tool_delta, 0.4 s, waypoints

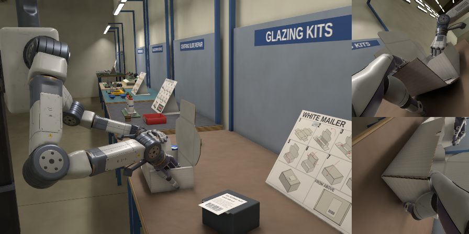R -14 461 1136, 60 80 5, -18 8 98, 5, tips 15 36 123, 20 55 124, 4 56 124, -12 56 122, -27 56 109. L -101 417 1439, 43 62 -66, -34 79 51, 96, tips 16 10 124, 21 -106 124, 4 -106 126, -13 -107 122, -28 -105 102. Base. Camera 480, -1 18 98, 100 3 0

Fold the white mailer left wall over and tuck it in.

R502500504501501500495t503517494i500495498m500499500r500499500l500500500 L501497504499500500500t499502500i500501500m500500500r500501500l500500500 B500500500
